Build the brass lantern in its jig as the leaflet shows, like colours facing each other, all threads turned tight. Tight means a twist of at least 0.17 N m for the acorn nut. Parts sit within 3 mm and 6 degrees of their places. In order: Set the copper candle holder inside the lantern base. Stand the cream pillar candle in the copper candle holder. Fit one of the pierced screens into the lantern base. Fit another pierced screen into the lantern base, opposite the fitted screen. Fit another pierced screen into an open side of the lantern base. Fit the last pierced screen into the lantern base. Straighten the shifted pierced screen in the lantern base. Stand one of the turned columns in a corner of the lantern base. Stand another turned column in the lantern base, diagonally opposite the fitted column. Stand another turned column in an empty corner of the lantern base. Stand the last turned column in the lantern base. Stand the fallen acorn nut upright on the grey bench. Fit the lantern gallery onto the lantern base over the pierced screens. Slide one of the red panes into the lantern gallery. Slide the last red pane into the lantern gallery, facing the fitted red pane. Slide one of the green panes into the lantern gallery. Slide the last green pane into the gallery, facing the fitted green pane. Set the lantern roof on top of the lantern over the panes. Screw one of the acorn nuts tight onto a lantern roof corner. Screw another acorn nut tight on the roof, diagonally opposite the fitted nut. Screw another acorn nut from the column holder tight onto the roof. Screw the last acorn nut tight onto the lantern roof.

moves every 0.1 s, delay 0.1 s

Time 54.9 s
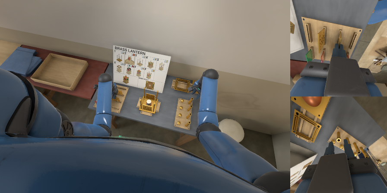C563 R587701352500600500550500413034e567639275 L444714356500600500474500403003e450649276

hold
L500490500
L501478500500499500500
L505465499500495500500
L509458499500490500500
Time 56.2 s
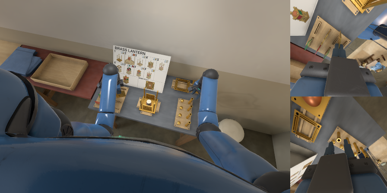C563 R587701352500600500550500413034e567639275 L458694355500600500523500403003e453649276

L517500499500482500500
L518499499500482500500
L518499499500482499500
L517500499500482499500
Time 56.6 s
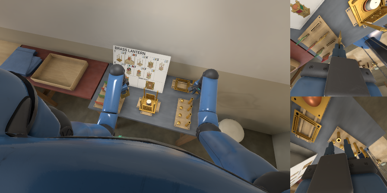C563 R587701352500600500550500413034e567639275 L465694354500600500549500413003e454649276

L517499499500482500500
L518499498500482500500
L518499498500482500500
L519499499500482500500
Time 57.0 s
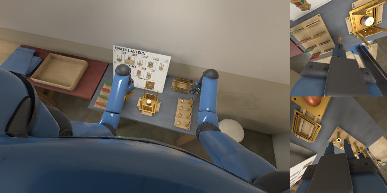C563 R587701352500600500550500413034e567639275 L473694354500600500571500430003e455649277

L520499498500482499500
L522500497500482499500
L526500496500482500500
L530499495500484500500
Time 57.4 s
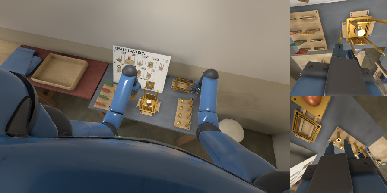C563 R587701352500600500550500413034e567639275 L482694353500600500588500452003e457649278

L532499494500487500500
L532499494500490500500
L532499493500494499500
L531499492
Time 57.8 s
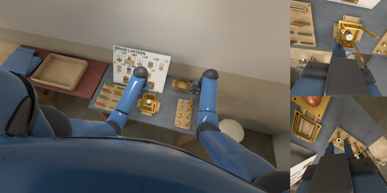C563 R587701352500600500550500413034e567639275 L496694351499600500596501472003e461648280

L531501491500499500500
L531503491
L530508492
L528516493
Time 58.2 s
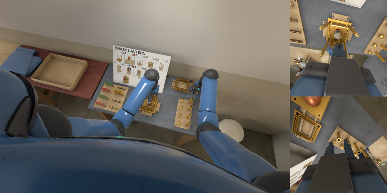C563 R587701352500600500550500413034e567639275 L512695346500600500597500474003e467647282

L517525495
L506530498
L501526499
L500516500
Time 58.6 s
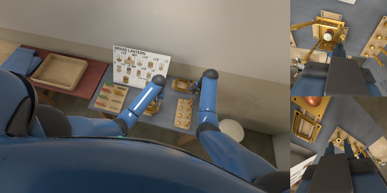C563 R587701352500600500550500413034e566639275 L518705345500600500597500474003e469646282

L499506500
hold
hold
hold
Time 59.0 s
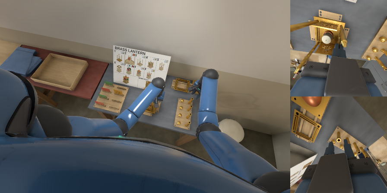C563 R587701352500600500550500413034e567639275 L518710345500600500597500474003e469646282

hold
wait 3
L500500500
L501502500
L501503500
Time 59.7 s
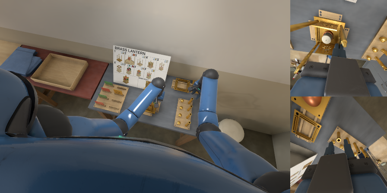C563 R587701352500600500550500413034e567639275 L518710345500600500597500474003e469646282

L500504499
L499504499
L500504499
L500504500
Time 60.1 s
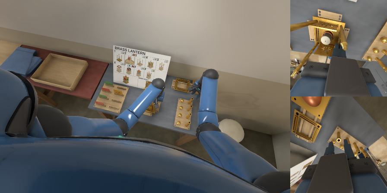C563 R587701352500600500550500413034e567639275 L518712345500600500597500474003e469646282

L500503500
L500502500
L500501500
L500500500500500500511
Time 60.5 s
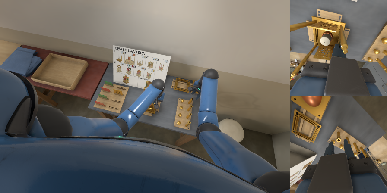C563 R587701352500600500550500413034e567639275 L519713345500600500597500474003e469646282

hold
hold
hold
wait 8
L500491499
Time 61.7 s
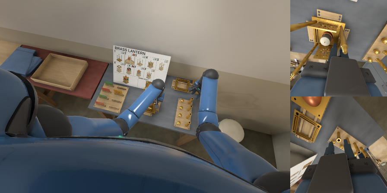C563 R587701352500600500550500413034e567639275 L519713345500600500597500474014e469646283

L498482500500501500500
L490480503500506500500
L481483507500512500509
L475489509500516500500
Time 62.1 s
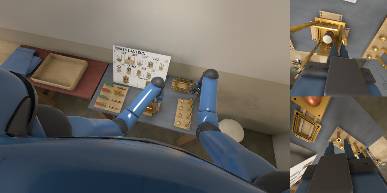C563 R587701352500600500550500413034e567639275 L517707345500600500595500470014e468647282

L472495509500517500500
L472498510500518500500
L472499510500518500500
L472500510500518500500
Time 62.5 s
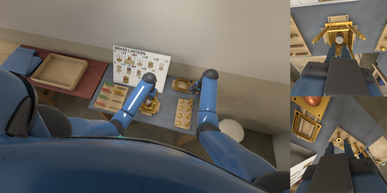C563 R587701352500600500550500413034e567639275 L505704350501600500585499447023e464647281

L472500510500518501500
L472500509501518501500
L472500509501518500500
L472500510500518500500
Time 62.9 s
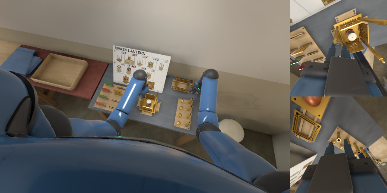C563 R587701352500600500550500413034e567639275 L492704354500600500567500425023e460648280

L472500510500518501500
L472500510500518501500
L472500510500518500500
L473500510500518500500
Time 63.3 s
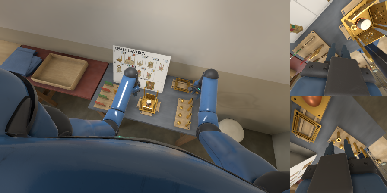C563 R587701352500600500550500413034e567639275 L480704359500600500543500410023e458648282

L473500510501518500500
L472500510501518500500
L472501510500517501500
L472500510500518501500
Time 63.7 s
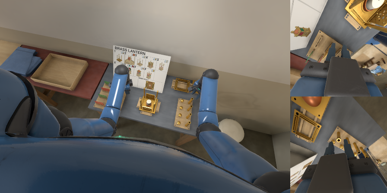C563 R587701352500600500550500413034e567639275 L466705364501600500513500401023e454647285

L472500510500518500500
L472500510500518500500
L473502509500517501500
L479505508501514501500
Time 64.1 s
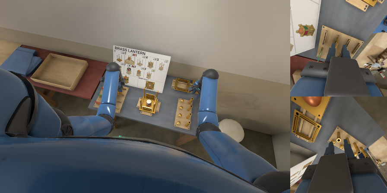C563 R587701352500600500550500413034e567639275 L453705368501600500486500401023e451646289

L486509505501510500500
L492506502
L498502500500501500500
hold
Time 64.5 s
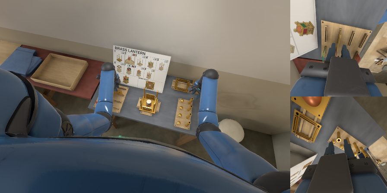C563 R587701352500600500550500413034e567639275 L448708370501600500474501403023e450646290

hold
L500499500
hold
hold
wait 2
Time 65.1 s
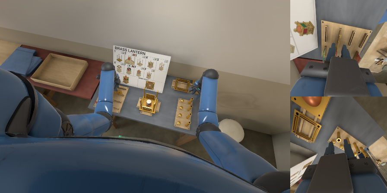C563 R587701352500600500550500413034e567639275 L448708370501600500474500403023e450646290

hold
L500506500
L500513500500500501500
L500515499
L500513500
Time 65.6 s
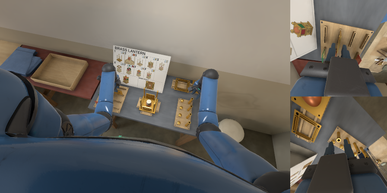C563 R587701352500600500550500413034e567639275 L448712370500600500474500403023e450646290

L500508500
hold
hold
L500499499500500500478
hold
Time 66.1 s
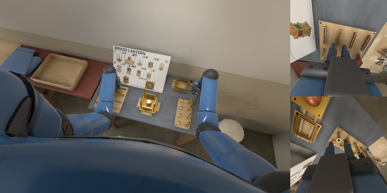C563 R587701352500600500550500413034e567639275 L448715370500600500474500403023e450645291

hold
hold
hold
hold
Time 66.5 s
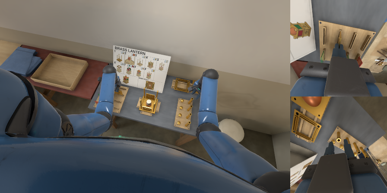C563 R587701352500600500550500413034e567639275 L448714370500600500474500403003e450645291

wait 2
L500489500
L501476499500499500500
L504465495500495500500
L509459490499490500500
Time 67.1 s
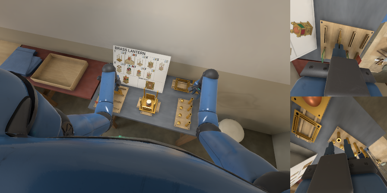C563 R587701352500600500550500413034e567639275 L448709370500600500475500403003e451646290

L513468486499485500500
L516483484500482500500
L517494483500481500500
L517499484500481499500
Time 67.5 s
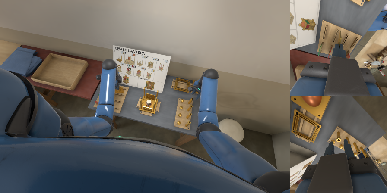C563 R587701352500600500550500413034e567639275 L453696364499600500495500400003e452647285

L517502484500481499500
L517503485500481500500
L518503486500481500500
L518503487500481500500
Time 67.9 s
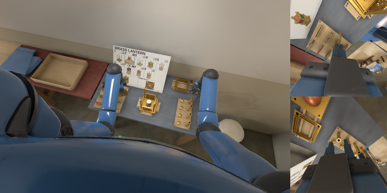C563 R587701352500600500550500413034e567639275 L461697357500600500525500403003e453649278

L519504489500481500500
L520504491499481499500
L520503493499481499500
L521503494500481500500
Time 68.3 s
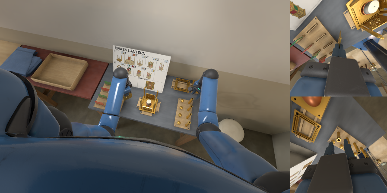C563 R587701352500600500550500413034e567639275 L469699353500600500552500415003e454650275

L522504495500481500500
L522503497500481500500
L523503499500481500500
L523503500500481500500
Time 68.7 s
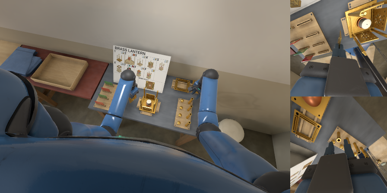C563 R587701352500600500550500413034e567639275 L479700350499600500575500434003e456649275

L523503501500481499500
L523504501500482499500
L522509500501483500500
L519513500501485500500
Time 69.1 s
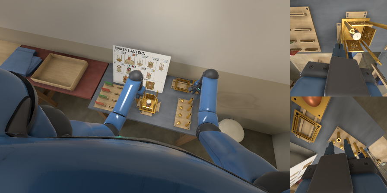C563 R587701352500600500550500413034e567639275 L490702351500600499591500458003e459649277

L513515500500489500500
L507514500500494499500
L502509500
L500503500500500500500
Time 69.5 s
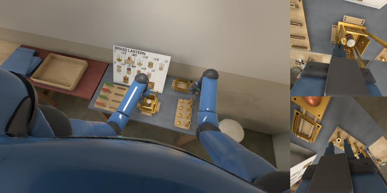C563 R587701352500600500550500413034e567639275 L496709351500600500597500474003e460648279

hold
hold
hold
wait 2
L499499499
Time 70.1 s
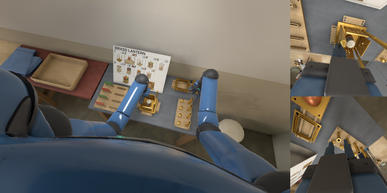C563 R587701352500600500550500413034e567639275 L496710351500600500597500474003e461648279

hold
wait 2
L500500500
L500503500
L500504499
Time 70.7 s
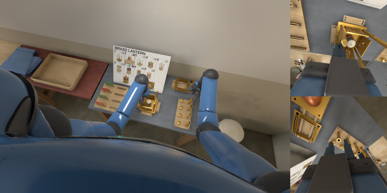C563 R587701352500600500550500413034e567639275 L496710351500600500597500474003e461648279

L500505499
L500505500
L500505500
L500504500
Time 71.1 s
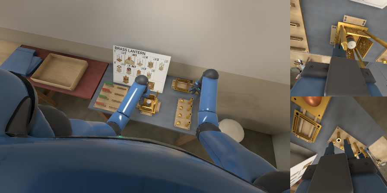C563 R587701352500600500550500413034e567639275 L496712351500600500597500474003e461648279

hold
L500500500500500500510
hold
hold
hold
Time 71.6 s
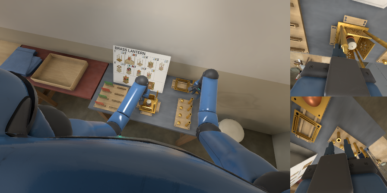C563 R587701352500600500550500413034e567639275 L496713351500600500597500474003e461648279

hold
hold
hold
hold
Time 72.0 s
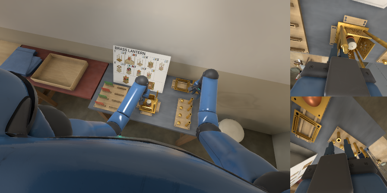C563 R587701352500600500550500413034e567639275 L496714351500600500597500474013e461648279

hold
hold
hold
hold
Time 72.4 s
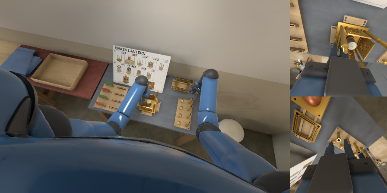C563 R587701352500600500550500413034e567639275 L496714351500600500597500474013e461648279

hold
hold
hold
L500490499
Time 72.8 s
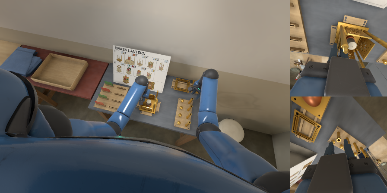C563 R587701352500600500550500413034e567639275 L496714351500600500597500474013e461648279

L497481500500501500500
L487477504500506500500
L476479508500511500510
L467484511500515500500
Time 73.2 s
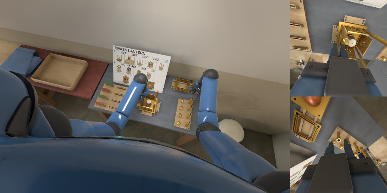C563 R587701352500600500550500413034e567639275 L493707351500600500595500470013e460648279

L463489512500518500500
R499502501 L462493513500518500500
R499506502 L462494513500518500500
R500512502 L462494513500518501500
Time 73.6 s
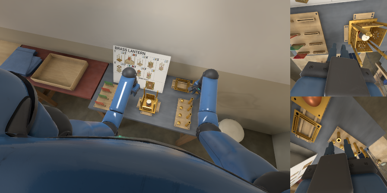C563 R587702352500600500550500413034e567639275 L478701357501600500585499447023e457648279

R500517501 L462494513500518501500
R500512501 L461494513500518500500
L461494513500518500500
L462495512500518501500
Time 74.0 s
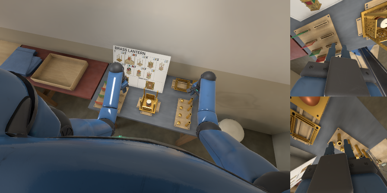C563 R587708353500600500550500413034e567638276 L460699363501600500567499426023e453648283

L462495512500519501500
L462494513501519500500
L462494513501518500500
L462494513500518501500
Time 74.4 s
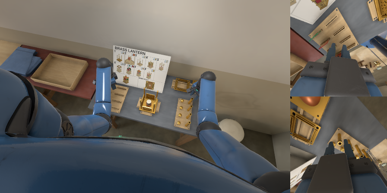C563 R587708353500600500550500413034e567638276 L443696368501600500543500410023e449646289

L462494513500518501500
L462494513500518500500
L461494513500518500500
L461494512500518501500
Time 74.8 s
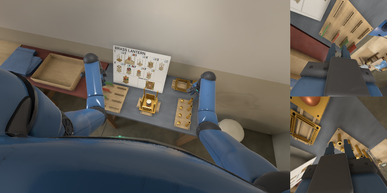C563 R587708353500600500550500413034e567638276 L426694374501600500516500401023e443643297

L462494512501518501500
L463494513501518500500
L463495513500518500500
L471501509500514501500
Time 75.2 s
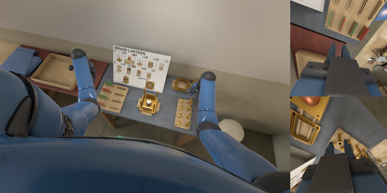C563 R587708353500600500550500413034e567638276 L409692380501600500489500401023e435637305

L482507506500508501500
L492505502500504500500
hold
hold
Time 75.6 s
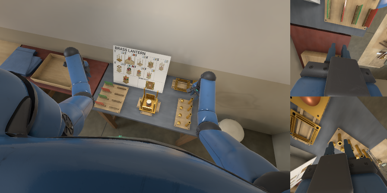C563 R587708353500600500550500413034e567638276 L400693383501600499474500403023e431633309

L501500500
hold
hold
hold
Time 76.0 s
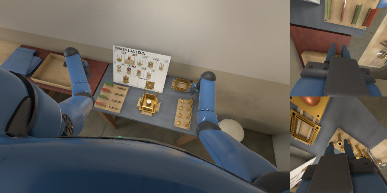C563 R587708353500600500550500413034e567638276 L400693383500600500474500404023e430633310

hold
hold
L509498493
L519498487500500500518
L530501479
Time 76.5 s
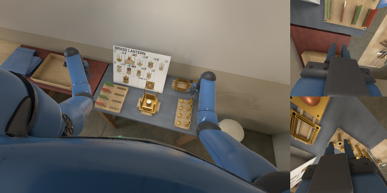C563 R587708353500600500550500413034e567638276 L401693382500600500474500403023e432634308

L539503472
L543505470
L543506470
L544506471500500500500
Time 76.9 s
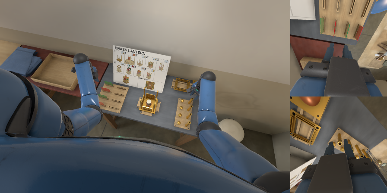C563 R587708353500600500550500413034e567638276 L417694371500600500474500404039e441643295

L544506472
L545506473
L546506475
L547507477
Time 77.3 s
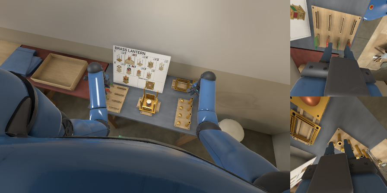C563 R587708353500600500550500413034e567638276 L437697358500600500474500404041e449649280

L547507479
L548506482
L549506484
L550506486
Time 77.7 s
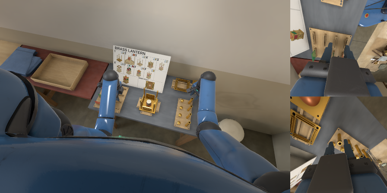C563 R587708353500600500550500413034e567638276 L458699349499600500474500404041e452650270

L551506487
L552506488
L552506489
L551506490
